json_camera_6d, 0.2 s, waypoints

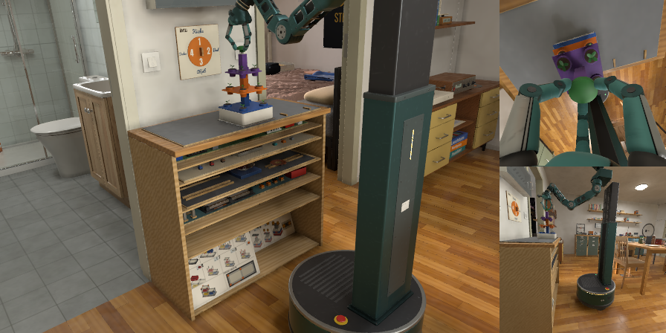R -33 -515 1738, 7 90 43, 99 -3 -11, 40, tips 0 -28 152, 25 14 152, -24 14 152. Base. Camera 1307, -4 -93 -37
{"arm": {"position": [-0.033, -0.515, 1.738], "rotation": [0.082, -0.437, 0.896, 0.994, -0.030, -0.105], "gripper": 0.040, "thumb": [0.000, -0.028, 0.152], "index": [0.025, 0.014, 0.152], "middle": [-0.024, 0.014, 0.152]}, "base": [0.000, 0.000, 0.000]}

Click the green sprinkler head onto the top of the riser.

{"arm": {"position": [-0.032, -0.505, 1.741], "rotation": [0.081, -0.438, 0.895, 0.993, -0.046, -0.113], "gripper": 0.025, "thumb": [0.000, 0.002, 0.136], "index": [-0.012, -0.007, 0.126], "middle": [0.013, -0.008, 0.126]}, "base": [0.000, 0.000, 0.000]}
